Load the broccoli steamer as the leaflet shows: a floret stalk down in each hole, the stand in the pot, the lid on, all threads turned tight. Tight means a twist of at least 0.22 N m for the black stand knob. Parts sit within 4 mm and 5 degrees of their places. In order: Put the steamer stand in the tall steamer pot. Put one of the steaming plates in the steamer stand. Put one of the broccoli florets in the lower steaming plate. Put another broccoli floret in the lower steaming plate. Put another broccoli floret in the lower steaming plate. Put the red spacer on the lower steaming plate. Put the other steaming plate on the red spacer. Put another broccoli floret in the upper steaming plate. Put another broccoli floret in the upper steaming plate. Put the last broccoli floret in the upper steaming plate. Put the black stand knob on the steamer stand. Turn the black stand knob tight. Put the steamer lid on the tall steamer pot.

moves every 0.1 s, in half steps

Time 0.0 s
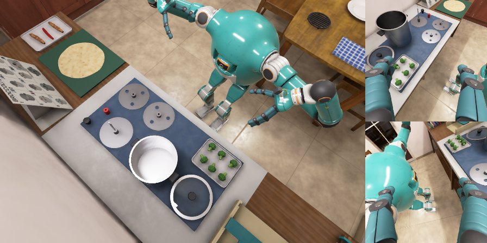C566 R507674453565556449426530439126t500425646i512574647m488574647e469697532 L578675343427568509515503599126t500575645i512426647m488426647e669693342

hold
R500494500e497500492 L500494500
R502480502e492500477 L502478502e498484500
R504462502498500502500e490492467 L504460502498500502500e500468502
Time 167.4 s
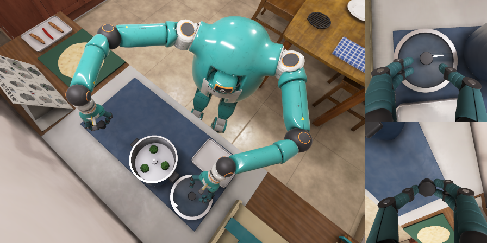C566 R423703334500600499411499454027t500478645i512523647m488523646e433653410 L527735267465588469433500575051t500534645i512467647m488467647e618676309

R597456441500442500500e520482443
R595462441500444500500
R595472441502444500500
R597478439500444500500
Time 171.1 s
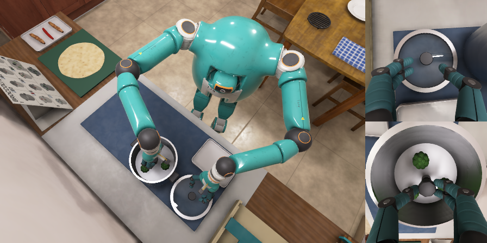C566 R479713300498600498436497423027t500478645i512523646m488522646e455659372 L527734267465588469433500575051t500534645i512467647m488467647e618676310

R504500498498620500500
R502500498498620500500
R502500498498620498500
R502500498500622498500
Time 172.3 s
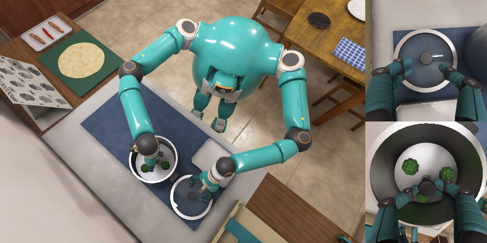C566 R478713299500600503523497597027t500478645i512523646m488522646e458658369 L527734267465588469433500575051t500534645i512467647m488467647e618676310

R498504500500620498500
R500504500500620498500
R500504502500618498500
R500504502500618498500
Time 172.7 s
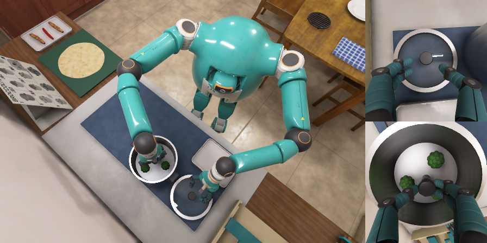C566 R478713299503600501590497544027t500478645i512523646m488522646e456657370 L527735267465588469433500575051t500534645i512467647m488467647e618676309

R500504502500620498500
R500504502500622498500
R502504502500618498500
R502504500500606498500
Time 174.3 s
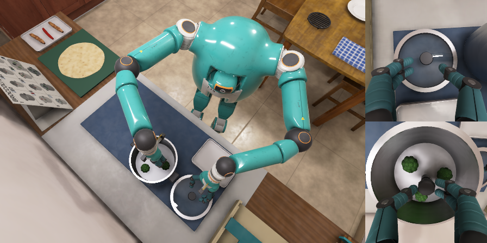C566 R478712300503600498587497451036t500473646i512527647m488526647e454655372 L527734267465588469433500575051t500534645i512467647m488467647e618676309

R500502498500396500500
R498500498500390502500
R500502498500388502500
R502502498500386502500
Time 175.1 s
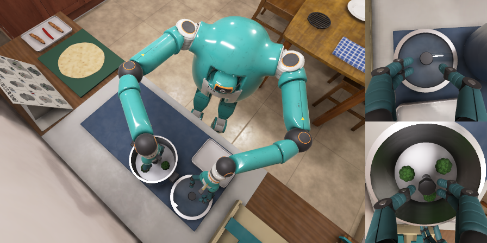C566 R478712299502600503541496591043t500470646i512530647m488529647e457658369 L527734267465588469433500575051t500534645i512467647m488467647e618676309

R502500500500388502500
R502500500500388502500
R502500500500388500500
R502500502500386500500
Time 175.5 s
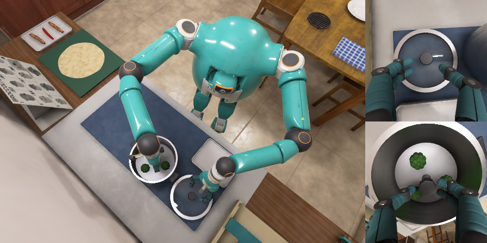C566 R479712299499600503460497592043t500470646i512530647m488529647e458658369 L527734267465588469433500575051t500534645i512467647m488467647e618676309

R502500502500388502500
R502500502500388502500
R500500502500386500500
R500500502500388500500
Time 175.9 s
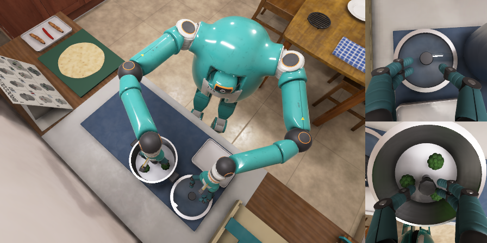C566 R479712300497600501405497532043t500470646i512530647m488529647e457659369 L527734267465588469433500575051t500534645i512467647m488467647e618676309

R500500502500388502500
R500500502500388502500
R500500502500388500500
R498500502500388500500
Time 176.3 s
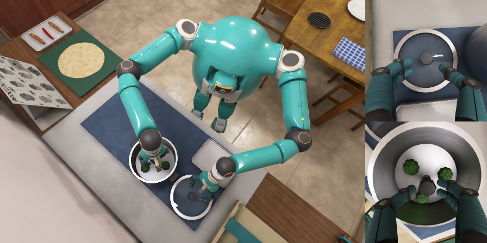C566 R479712300497600498413497452043t500470646i512530647m488529647e455659371 L527734267465588469433500575051t500534645i512467647m488467647e618676309

R498500502500388502500
R498500502500386502500
R498500502502388502500t500505500i500495500m500495500
R498500500502402500500t500506500
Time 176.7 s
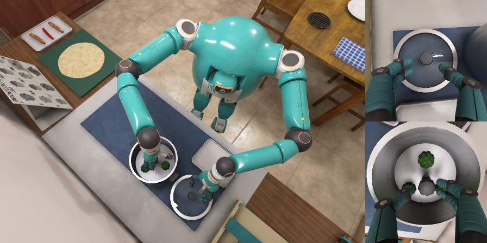C566 R479712300499600497476496403038t500472646i512528647m488527647e454660372 L527734267465588469433500575051t500534645i512467647m488467647e618676309

R498502500500420500500t500506500i500494500m500495500e498496502
R498502500500452500500t500506500i500494500m500495500
Rt500506500i500494500m500495500
Rt500500499i500499500m500498500
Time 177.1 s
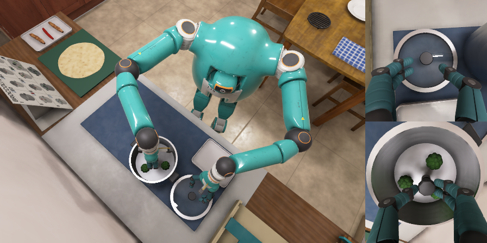C566 R478712300500600497505497400030t500476646i512524647m488523647e454659372 L527734267465588469433500575051t500534645i512467647m488467647e618676309

R500500500500506500500t500510497i500492498m500493498
R502500500500534500500t500519492i500485495m500486495
R502500500500568500500t500526489i500480493m500481493
R502500500500596500500
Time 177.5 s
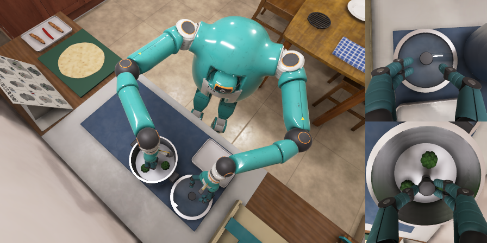C566 R478713300499600497471497404027t500478645i512522647m488522646e454659372 L527735267465588469433500575051t500534645i512467647m488467647e618676309

R502500498500610500500t500525489i500480492m500481493
R502500498500618498500
R502498498498620498500
R502498498500620500500
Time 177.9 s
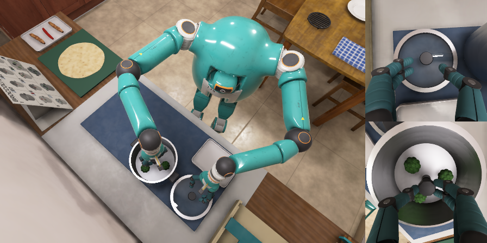C566 R479713300497600498408497460027t500478645i512522647m488522646e455659371 L527735267465588469433500575051t500534645i512467647m488467647e618676309

R502500498500620500500
R502500498500620498500
R500498498498620498500
R500498498500620500500
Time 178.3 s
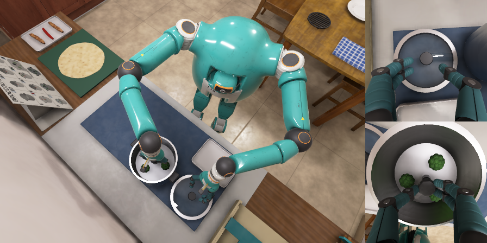C566 R479713300497600501412497547027t500478645i512522647m488522646e457659370 L527735267465588469433500575051t500534645i512467647m488467647e618676309

R500500498500618500500
R500500498500618498500
R498500498498620498500e502492500
R498500498498620498500
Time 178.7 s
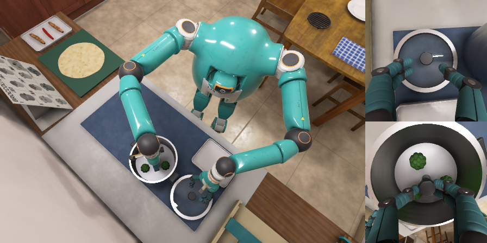C566 R479713299499600503480497598027t500478645i512522646m488522646e458658369 L527734267465588469433500575051t500534645i512467647m488467647e618676309

R498500500500620500500
R498500500500620498500
R498500500500618500500
R498500502500618500500
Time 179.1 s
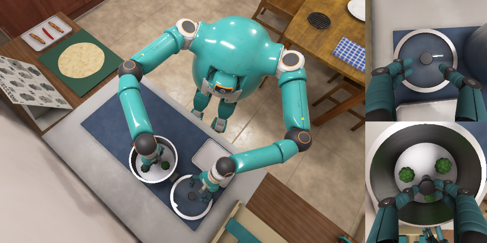C566 R478713299502600503563497578027t500478645i512522646m488522646e457657369 L527735267465588469433500575051t500534645i512467647m488467647e618676310

R500500502500620500500
R500500502498620498500
R500500502498620498500
R500500502500620498500
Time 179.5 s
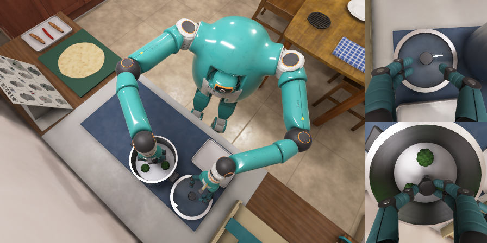C566 R478713300504600500600496500027t500478645i512522646m488522646e455657371 L527734267465588469433500575051t500534645i512467647m488467647e618676310

R502500502500618500500
R502500502500604500500
R502500500500586498500
R500500500500552498500
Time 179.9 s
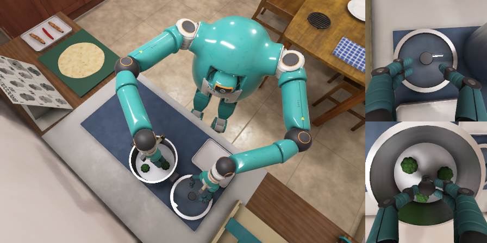C566 R478713300503600498576497435027t500478645i512522646m488522646e454656372 L527735267465588469433500575051t500534645i512467647m488467647e618676310

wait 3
Rt500513495i500490497m500491497
R500498500t500499500i500499500m500499500
Rt500499500i500501500m500501500
R500498500500496500500t500498500i500503500m500503500
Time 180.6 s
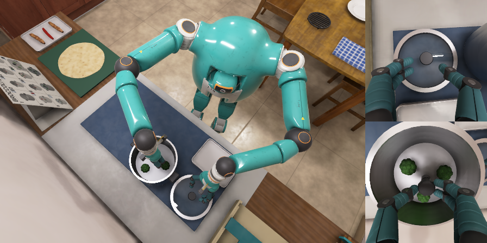C566 R478713300503600498574496433030t500476646i512523647m488523646e454656372 L527735267465588469433500575051t500534645i512467647m488467647e618676310

R500500500500466500500t500497500i500504500m500504500
R500500498500432502500t500494500i500506500m500506500
R500502498500404502500i500504500
R500500498500390502500m500503500
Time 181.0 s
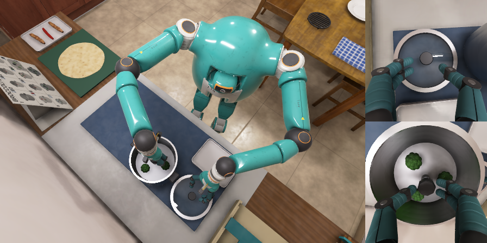C566 R478713300503600499596497472041t500471646i512529647m488528647e455657372 L527734267465588469433500575051t500534645i512467647m488467647e618676310

R500500498500382500500
R502500496500380500500
R502500498500380502500
R502500498500380502500
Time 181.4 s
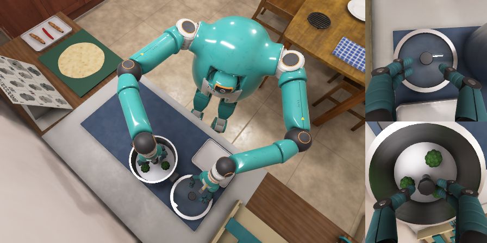C566 R478713299503600502583497556043t500469646i512529647m488529647e456658370 L527735267465588469433500575051t500534645i512467647m488467647e618676310

R502500498500380502500
R502500500500380502500
R502500500500380502500
R502500500500380502500
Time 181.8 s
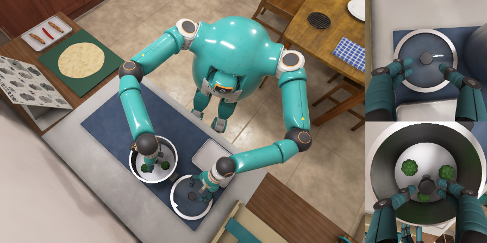C566 R479713299500600503509497600043t500469646i512529647m488529647e458658369 L527734267465588469433500575051t500534645i512467647m488467647e618676310

R502500502500380502500
R502500502500380502500
R502500502502380500500
R500500502502380500500
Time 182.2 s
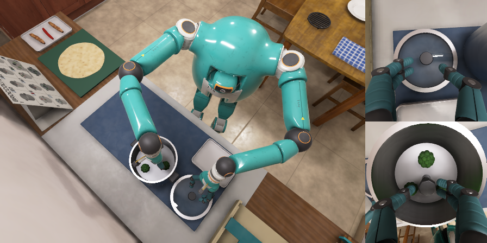C566 R479713299498600502428497570043t500469646i512529647m488529647e458659369 L527734267465588469433500575051t500534645i512467647m488467647e618676310

R500500502500380502500
R500500502500382502500
R500500502500380500500
R500500502500380500500
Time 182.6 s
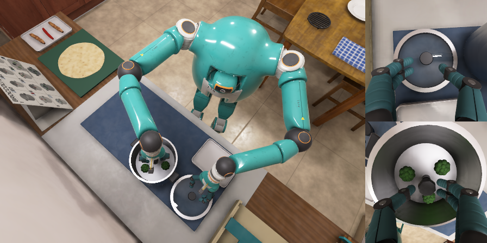C566 R479713300497600500401497488043t500469646i512529647m488529647e456659370 L527734267465588469433500575051t500534645i512467647m488467647e618676310

R500500502500382500500
R498500502500380502500
R498500502500380502500
R498500502500382502500t500504500i500496500m500496500
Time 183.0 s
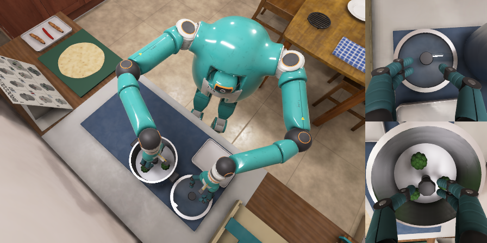C566 R479713300498600497447496415043t500469646i512529647m488529647e454660372 L527735267465588469433500575051t500534645i512467647m488467647e618676310

R498500500500396500500t500505500i500495500m500495500
R498500500502414500500t500505500i500495500m500495500
R498500500500450500500t500505500i500495500m500495500
R500500500500482500500t500505500i500495500m500495500
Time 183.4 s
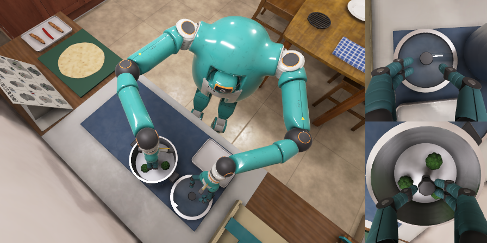C566 R478713300501600497505496400032t500475646i512524647m488524647e454660372 L527735267465588469433500575051t500534645i512467647m488467647e618676310

R500500500t500505500i500498500m500495500
R500500500500506500500t500508497i500493498m500494498
R502500500500534500500t500517493i500486495m500487495e500492500
R502500500500568500500t500524489i500480493m500481493
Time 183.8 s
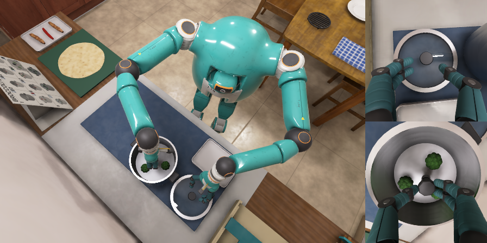C566 R478713300500600497496497400028t500477645i512523647m488523646e454660372 L527735267465588469433500575051t500534645i512467647m488467647e618676310

R502500500500596500500
R502500498500612498500t500524490m500481493
R502500498500618498500t500523490i500481493
R502500498500620500500
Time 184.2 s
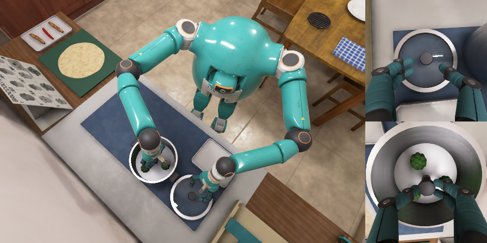C566 R479713300498600498427497432027t500478645i512522646m488522646e455659371 L527734267465588469433500575051t500534645i512467647m488467647e618676309

R502500498500618500500
R502498498500618498500
R500500498500620498500
R500500498500620500500
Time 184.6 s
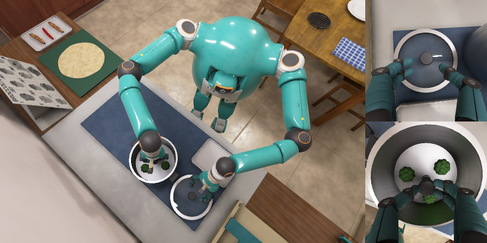C566 R479713300497600501401497513027t500478645i512522646m488522646e456659370 L527735267465588469433500575051t500534645i512467647m488467647e618676309

R500500498498620500500
R500500498498620498500
R500500498500620498500e506492496
R498500498500620498500
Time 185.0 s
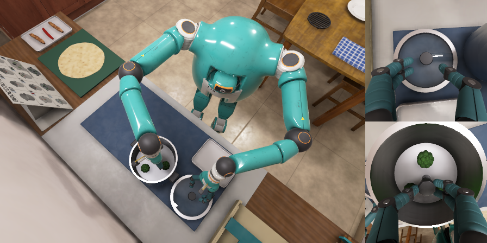C566 R479713299498600503448496585027t500478645i512522646m488522646e458658369 L527734267465588469433500575051t500534645i512467647m488467647e618676309

R498500498500618500500
R498500500498620500500
R498500500498620498500
R498502500498620498500
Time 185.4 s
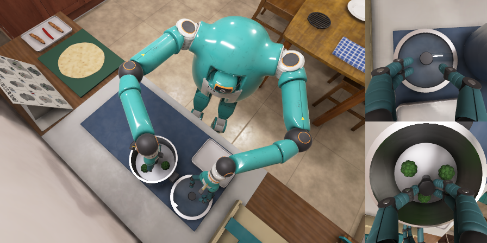C566 R478713299501600503533497594027t500478645i512522646m488522646e457658369 L527735267465588469433500575051t500534645i512467647m488467647e618676310

R498502500500620498500
R498500500500618500500
R500500502500618500500
R500500502500620500500
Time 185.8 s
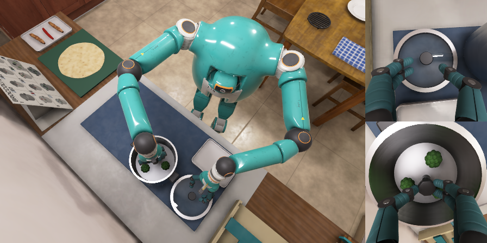C566 R478713299503600501594497535027t500478645i512522646m488522646e456657370 L527735267465588469433500575051t500534645i512467647m488467647e618676310

R500500502500620498500
R500500502498618498500
R500500502498606500500
R500500500500586500500
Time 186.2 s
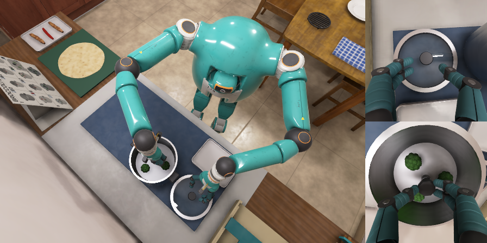C566 R478713300503600498588496452027t500478645i512522646m488522646e454656372 L527734267465588469433500575051t500534645i512467647m488467647e618676310

R500500500500550500500
R500500500500518500500
hold
hold
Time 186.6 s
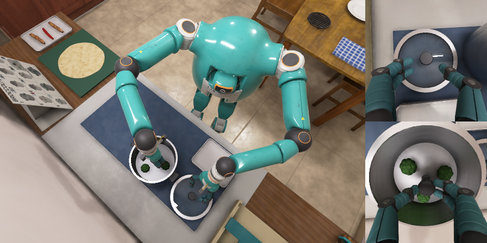C566 R478713300502600498575497434027t500478645i512522646m488522646e454656372 L527734267465588469433500575051t500534645i512467647m488467647e618676310

Rt500512496i500490497m500490497
Rt500501500i500499500m500499500
R500498500t500499500i500501500m500501500
R500500500500496500500t500498500i500503500m500503500
R500500498500466500500t500497500i500504500m500504500
R500500498500432500500t500495500i500505500m500505500
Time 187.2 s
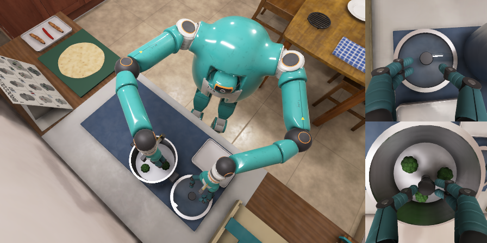C566 R478713300503600498585496448035t500474645i512526646m488526646e454656372 L527734267465588469433500575051t500534645i512467647m488467647e618676310

R500500498500404500500t500495500
R500500498500388502500i500503500m500503500
R500500498500382502500
R502500498500380502500
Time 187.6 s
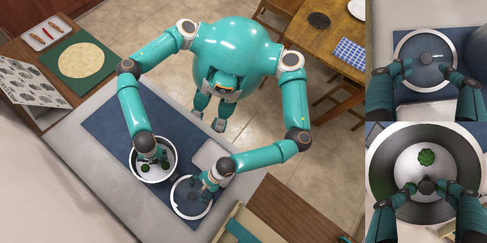C566 R478713299503600501596497528042t500470645i512529647m488529646e455658371 L527734267465588469433500575051t500534645i512467647m488467647e618676310

R502500498500380502500
R502500498500380502500
R502500498502378502500
R502500500502380502500
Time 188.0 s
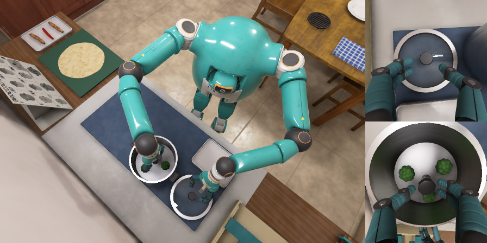C566 R479713299501600504539496592043t500470645i512529647m488529646e457658369 L527735267465588469433500575051t500534645i512467647m488467647e618676310

R502500500500380500500
R502500500500380500500
R502502502500378502500
R502500502500378502500
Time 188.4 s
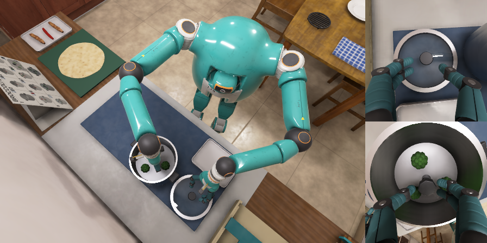C566 R479713299498600503452496588043t500470645i512529647m488529646e458659369 L527734267465588469433500575051t500534645i512467647m488467647e618676310

R502500502500380500500
R502500502500380500500
R500500502500380502500
R500500502500380502500
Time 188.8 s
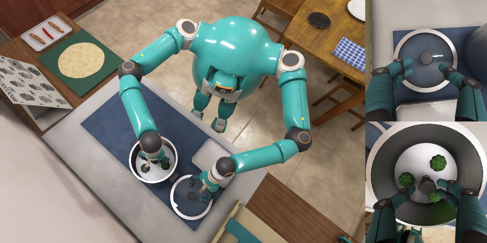C566 R479713300496600500402496518043t500470645i512529647m488529646e457659370 L527735267465588469433500575051t500534645i512467647m488467647e618676310

R500500502500380500500
R500500502500380500500
R498500502500380502500e491494507
R498500502500380502500
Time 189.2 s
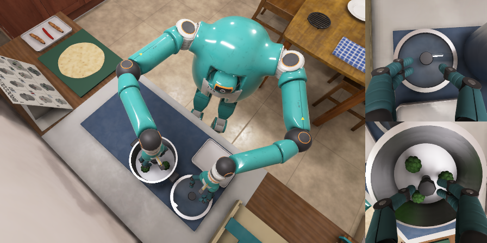C566 R479713300497600498424496435043t500470645i512529647m488529646e455659371 L527735267465588469433500575051t500534645i512467647m488467647e618676309

R498500502500378502500
R498500500500382500500t500504500i500496500m500496500
R496500500502396500500t500505500i500495500m500495500
R496500500502414502500t500505500i500495500
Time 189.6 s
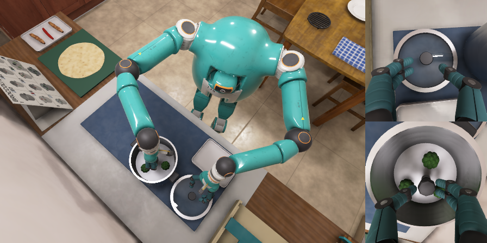C566 R478713300500600497495497400036t500473645i512526647m488526646e454660372 L527734267465588469433500575051t500534645i512467647m488467647e618676309

R500500500500448502500t500505500i500495500m500495500
Rt500505500i500495500m500495500
Rt500502500i500495500
R500500500500506500500t500505498i500497499m500497499
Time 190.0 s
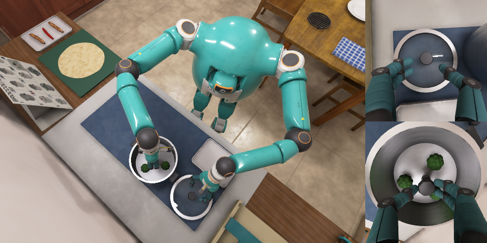C566 R478713300500600496510496401030t500476646i512523647m488523647e454660372 L527734267465588469433500575051t500534645i512467647m488467647e618676309

R500500500500534498500t500514495i500490497m500490497
R500500500500568498500t500523491i500483494m500483494
R502500500500596500500t500524489i500482493m500482493
R502500500500610500500t500524490i500481493m500481494
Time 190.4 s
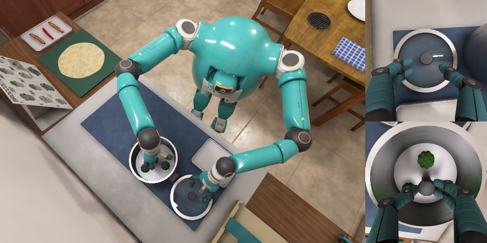C566 R479713300498600497457497410027t500478645i512522646m488522646e454660372 L527735267465588469433500575051t500534645i512467647m488467647e618676309

R502500498500618498500
R502500498500620498500
R502500498500620500500
R502500498500620500500
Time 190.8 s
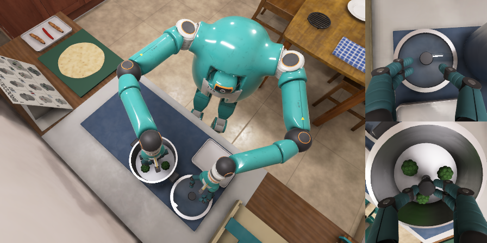C566 R479713300496600499403496476027t500478645i512522646m488522646e455659371 L527734267465588469433500575051t500534645i512467647m488467647e618676309

R500500498500620498500
R500500498498620498500
R500500498498620500500e506492494
R500500498500620498500
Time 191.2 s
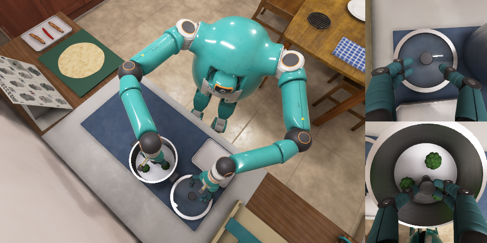C566 R479713299497600502420496560027t500478645i512522646m488522646e457658369 L527735267465588469433500575051t500534645i512467647m488467647e618676309

R500500498500620498500
R498500498500620498500
R498500500498620500500
R498502500498620500500
